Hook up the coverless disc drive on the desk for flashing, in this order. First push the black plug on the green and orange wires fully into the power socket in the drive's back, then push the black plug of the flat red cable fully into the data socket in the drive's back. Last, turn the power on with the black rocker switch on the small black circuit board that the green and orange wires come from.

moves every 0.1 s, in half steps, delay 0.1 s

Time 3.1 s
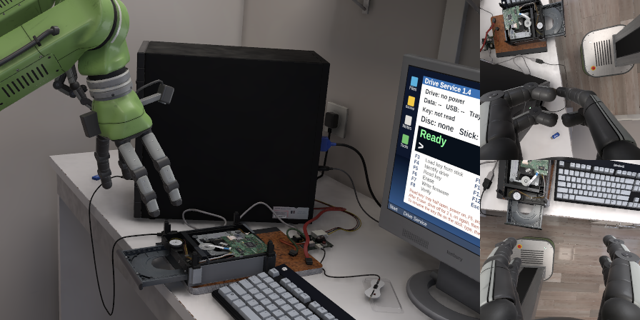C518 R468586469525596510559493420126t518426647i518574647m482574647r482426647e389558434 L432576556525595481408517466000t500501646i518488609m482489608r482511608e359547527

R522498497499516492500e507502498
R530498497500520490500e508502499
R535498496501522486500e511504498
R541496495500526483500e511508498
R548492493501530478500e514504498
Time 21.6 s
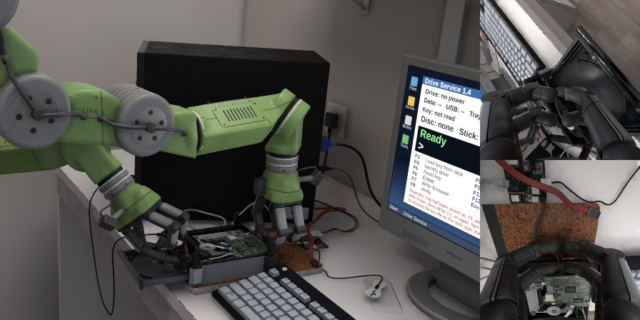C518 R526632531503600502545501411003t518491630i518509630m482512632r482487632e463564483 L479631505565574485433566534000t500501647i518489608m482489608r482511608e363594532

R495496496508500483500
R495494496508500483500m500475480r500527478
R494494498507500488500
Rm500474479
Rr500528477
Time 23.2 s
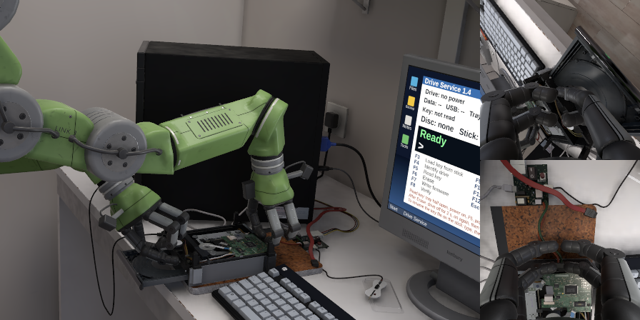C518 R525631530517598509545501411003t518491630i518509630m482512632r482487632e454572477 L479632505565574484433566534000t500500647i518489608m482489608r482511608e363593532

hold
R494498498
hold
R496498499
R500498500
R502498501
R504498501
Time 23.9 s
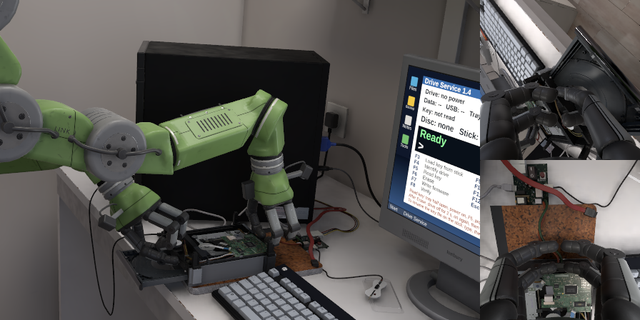C518 R525631530517598509545501411003t518491630i518509630m482512632r482487632e454572477 L479632505565574484433566534000t500500647i518489608m482489608r482511608e363593532

R504498501
R502498501
hold
hold
Rt500495500i500505500m500476478r500524478
Rt500490500i500510500m500482480r500518480
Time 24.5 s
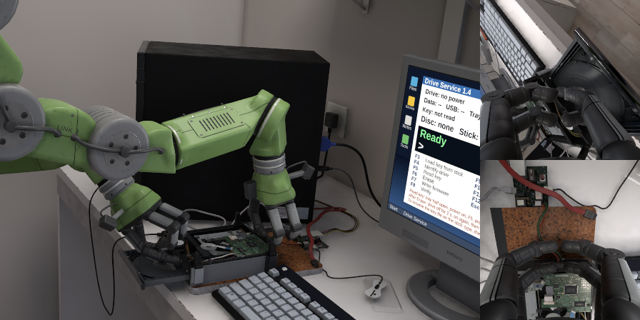C518 R526631530516598509545501411003t518490630i518509630m482512632r482487632e455572477 L479632505565574485433566534000t500500647i518489608m482489608r482511608e363593532

Rt500491500i500510500m500484481r500516481
Rm500485484r500515484
Rt500498500m500486486r500514486
Rm500487488r500514488
Rm500488489r500513489
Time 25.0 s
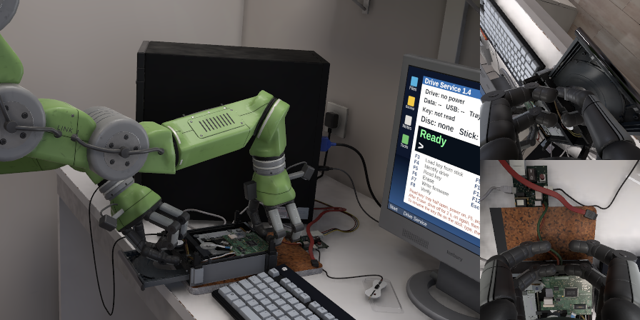C518 R526631531517598509545501411023t518481631i518520630m482513627r482486627e455572477 L479632505565574485433566534000t500500647i518489608m482489608r482511608e363593532

Rm500489491r500512490
Rm500490492r500511491
R500496500m500491493r500510493
Rm500491494r500508494
R502494501m500492495r500507495
R502494501m500493496r500506496
R503492502m500495497r500505497
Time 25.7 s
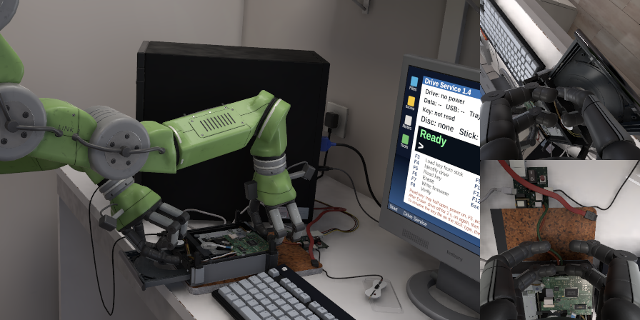C518 R526631531517598509545501411024t518480631i518520630m482514626r482487627e455572477 L479632505565574485433566534000t500500647i518489608m482489608r482511608e363593532

R502488501m500496498r500504497
R502482501m500497499r500503498
R502478501m500503502r500497502
R503474500m500508505r500492505
R503472500498498499500m500508505r500492505
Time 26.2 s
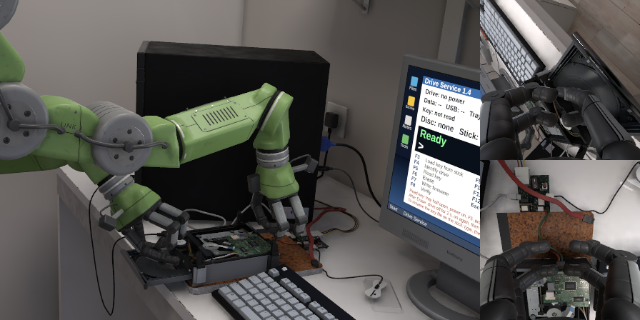C518 R527627532517598510545501411024t518480631i518520630m482513627r482488626e456570478 L479632505565574485433566534000t500500647i518489608m482489608r482511608e363593532

R506478499498490499500r500494503
R507484500500482500500m500503501
R513490500500476500500
R516492499500474500500
R521496498500472500500
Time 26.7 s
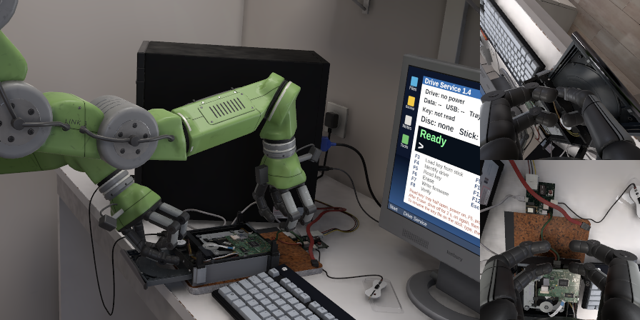C518 R530623532516598511557500418024t518480631i518520630m482520630r482480630e458568478 L479632505565574485433566534000t500500647i518489608m482489608r482511608e363593532

R521500498500470500500
R521504498500468500500
R523506499500468500500
R524508498500468500500
R521510498501466498500
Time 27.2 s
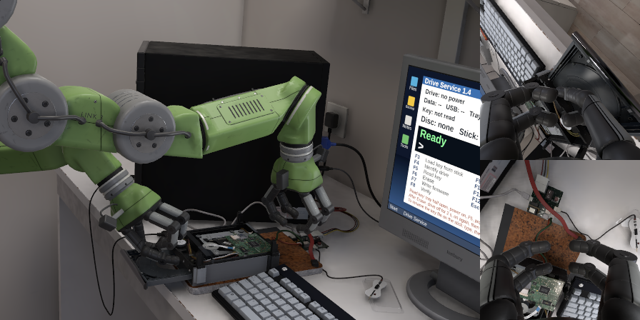C518 R536624532511598515578500437024t518480631i518520630m482520630r482480630e464565479 L479632505565574485433566534000t500500647i518489608m482489608r482511608e363593532

R521512498501464498500
R518516499501464498500
R516518499500466500500
R514520498500466500500
R513518500501466498500
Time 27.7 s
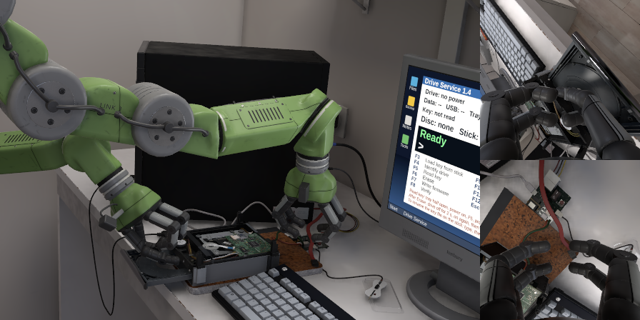C518 R541629532506598518594501465024t518480631i518520630m482520630r482480630e471562480 L479632505565574485433566534000t500500647i518489608m482489608r482511608e363593532

R508520499501468498500
R506520499500470500500
R506520499500470500500
R503518500501472498500
R501518498501474498500
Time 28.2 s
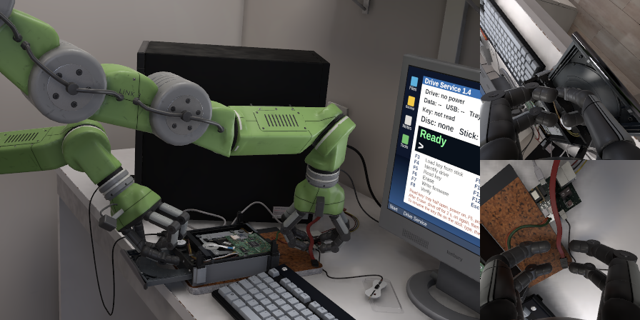C518 R544635532500598519600501494024t518480631i518520630m482520630r482480630e477558482 L479632505565574485433566534000t500500647i518489608m482489608r482511608e363593532

R501516498500478500500
R498510499500482500500
R497504500
hold
R498496499500500497500
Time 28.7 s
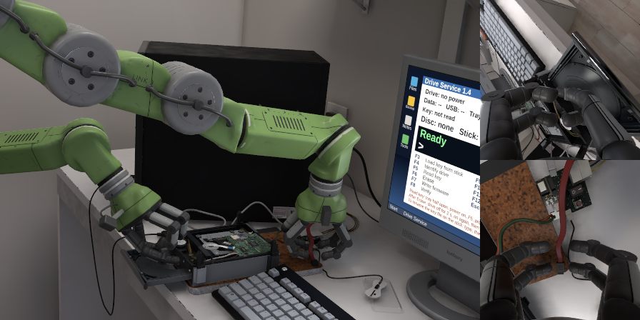C518 R545638532498598519600501509024t518480631i518520630m482520630r482480630e481554483 L479632505565574485433566534000t500500647i518489608m482489608r482511608e363593532

hold
R496498499500500500500
hold
hold
R497502498
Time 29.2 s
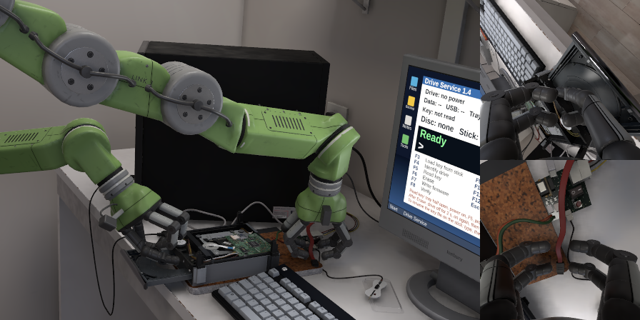C518 R544638532498598519600500509024t518480631i518520630m482520630r482480630e481554483 L479632505565574485433566534000t500500647i518489608m482489608r482511608e363593532

R497504498t500504500i500498500m500497500r500502500
R497504498500502500500t500506500i500495500m500495500r500504500
hold
R497498498t500503500i500495500m500495500r500504500
Rt500502500i500495500m500495500r500504500
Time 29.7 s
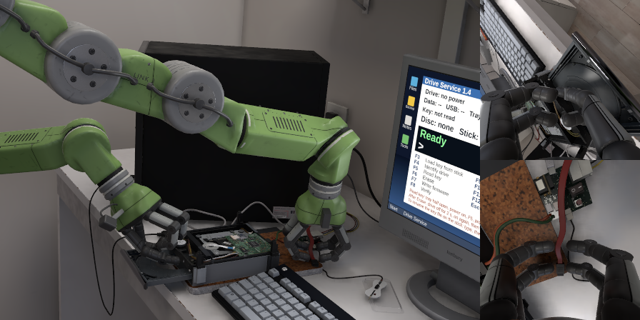C518 R545639532498598519600500508014t518486631i518516630m482516630r482484630e482554484 L479632505565574485433566534000t500500647i518489608m482489608r482511608e363593532

Rt500502500i500495500m500495500r500504500
Rt500503500i500496500m500496500r500504500
Rt500503500i500497500r500504500
Rt500502498i500496497m500495497r500505497
Rt500502498i500495497m500493497r500506497
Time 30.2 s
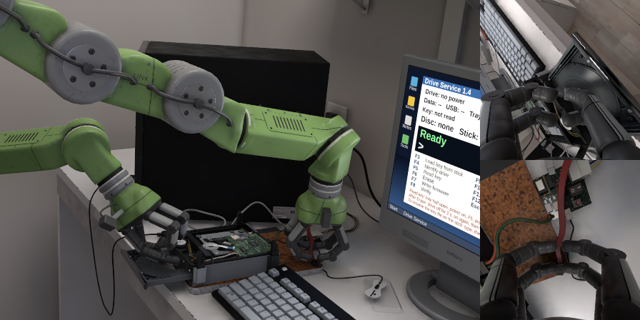C518 R545639532498598519600500508005t518489631i518510630m482511631r482487631e482553483 L479632505565574485433566534000t500500647i518489608m482489608r482511608e363593532

Rt500502498i500495497m500492496r500507496
Rt500502499i500496499m500491496r500508496
Rt500503499i500496499r500509496
Rt500504498i500495498m500489495r500510495
Ri500494497m500488494r500511495
Rt500505497i500493496m500487493r500512494
Rt500506497i500492496r500513493 L500500500
Ri500493496 L502500501
Rt500505497i500494497r500512494
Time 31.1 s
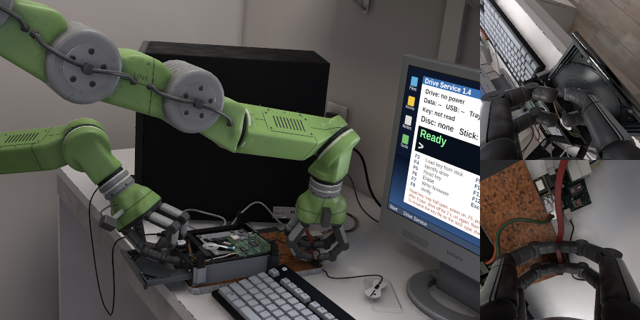C518 R545639532498598519600500508000t518491630i518506629m482511631r482487631e482553484 L479632505565574485433566534000t500500647i518489608m482489608r482511608e363593532

Rm500489494
R496496499t500504498i500496498m500490495r500510496
R496492499t500503498r500509496
R497486500i500497498m500491495
R498482499t500502499i500498499m500492496r500508496
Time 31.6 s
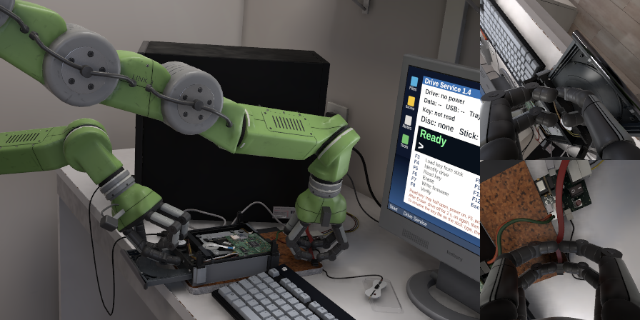C518 R544638532498598519600501508000t518490630i518506629m482511632r482488632e481554483 L479632505565574485433566534000t500500647i518489608m482489608r482511608e364593532

R498482499500508500500r500507497
R496486499497516500500i500499500m500493497
R494486501497520500500r500506497
R493488500497522500500t500501499m500494497
R491488498499526502500m500494497r500505497
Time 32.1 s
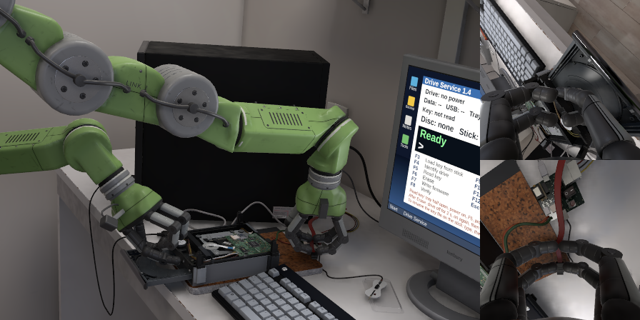C518 R544635532500598518600501497000t518491630i518506630m482511632r482488632e479555483 L479632505565574485433566534000t500500647i518489608m482489608r482511608e363593532

R490488497496530502500i500500501r500505498
R488488499496532502500m500495498r500504498
R486490499496532502500i500501500e483512500
R484492498496534502500e481514499
R482494497496534502500t500500501e484512501
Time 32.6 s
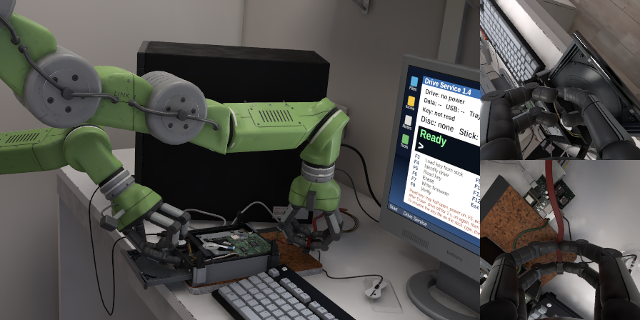C518 R542633531503599514595502469000t518491630i518507630m482511632r482488632e475558483 L479632505565574484433566534000t500500647i518489608m482489608r482511608e364593532

R482496497496536502500
R481498499496536502500i500502501m500498498r500503499
R482498497496536502500m500498497r500504498
R484498495496536502500i500502501m500497497
R484498495496534502500r500504498
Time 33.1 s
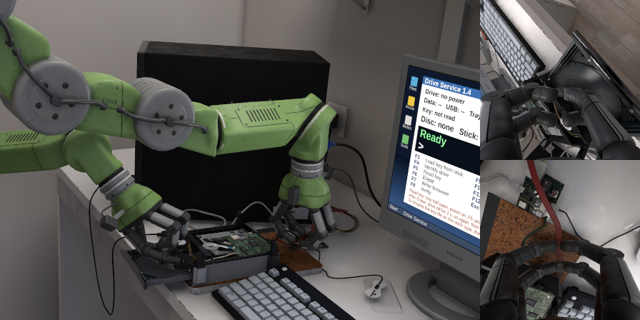C518 R538632531505599510580502440002t518490631i518508630m482512632r482488632e471561482 L479632505565574484433566534000t500500647i518489608m482489608r482511608e363593532

R484498495496532502500t500501499m500495497r500505498
R484500495496532502500
R486500495496530502500m500494497
R486500495496528502500m500494496r500505497
R488498496499526502500m500493496r500506497
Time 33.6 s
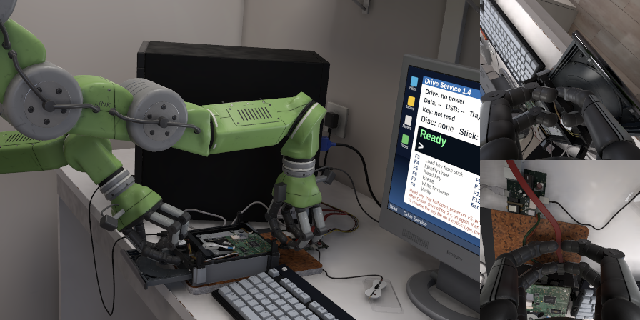C518 R534632529505600505559501419003t518490631i518509631m482512632r482489632e468561483 L479632505565574484433566534000t500500647i518489608m482489608r482511608e363593532

R489498494499522502500
R491500496497518500500m500492496
R494500498497510500500t500501499m500491495r500507497
Rr500507496
R498498499m500490494
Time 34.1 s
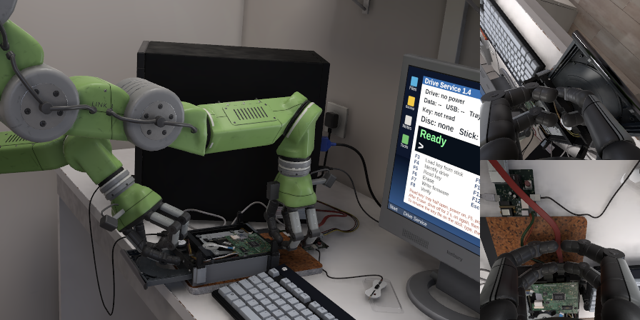C518 R533632529505600502545500411003t518490631i518509631m482512632r482489631e467561483 L479632505565574485433566534000t500500647i518489608m482489608r482511608e363593532

Rr500508496
Rm500489494
hold
Rm500488493r500509495
Rt500502500 L497496500
Rm500487493
hold
